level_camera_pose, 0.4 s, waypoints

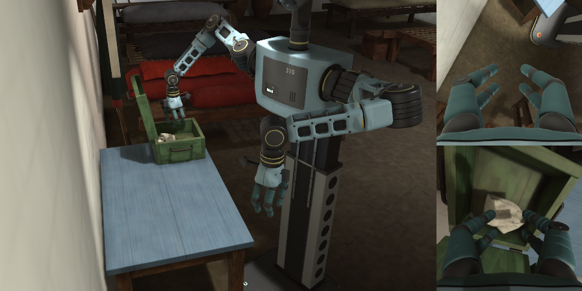R -211 845 1764, 0 100 0, 58 0 -82, 41, tips 19 -29 131, 19 29 131, -19 29 131, -19 -29 131. L 133 672 886, 0 100 0, 55 0 84, 35, tips 19 26 131, 19 -26 131, -19 -26 131, -19 26 131. Base. Camera 1013, 0 48 88, 100 0 0
R447711691500600500558500418041t500500500i500500500m500500500r500500500 L533668471500600500555500584035t500500500i500500500m500500500r500500500 B500500500

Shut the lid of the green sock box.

R445706691500600500591500458056t500493500i500507500m500507500r500493500
